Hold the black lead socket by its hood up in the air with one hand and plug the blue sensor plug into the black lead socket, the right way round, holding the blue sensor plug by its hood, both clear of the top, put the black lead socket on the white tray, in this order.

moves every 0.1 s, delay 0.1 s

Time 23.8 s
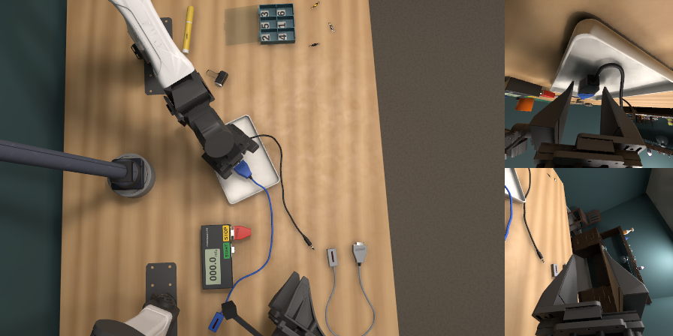C581 R525706229555509583520402497050 L490741291541580456572501569050

L498451505497501498500
L498448511497501498500
L496452521
L497458531
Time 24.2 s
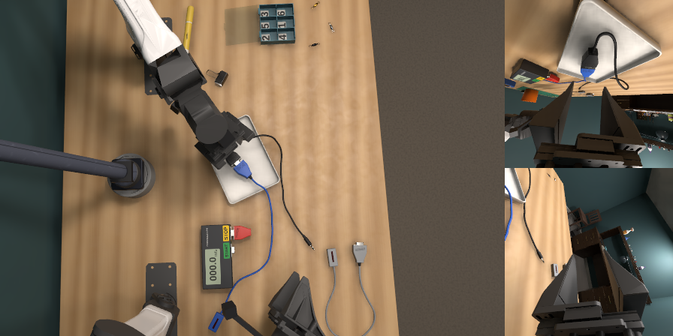C581 R525706229555509583520402497050 L488725295541579455573501569050

L497461536
L497467530
L498479517
hold
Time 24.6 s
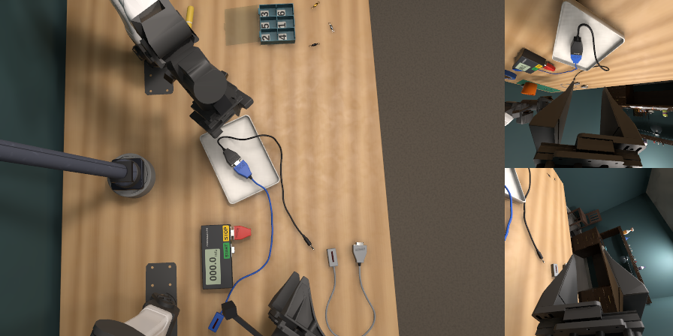C581 R525706229555509583520402497050 L488713307542579455572501569050

hold
hold
hold
hold
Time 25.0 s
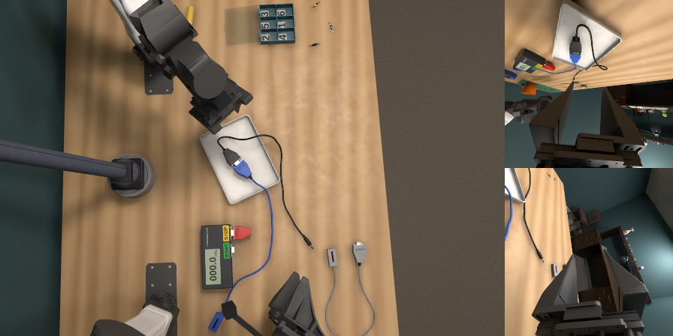C581 R525706229555509583520402497050 L488713308542579455572501569050

hold
hold
hold
hold
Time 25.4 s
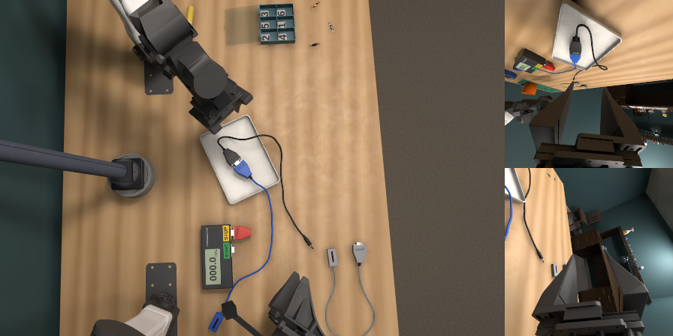C581 R525706229555509583520402497050 L488713308542579455572501569050

done
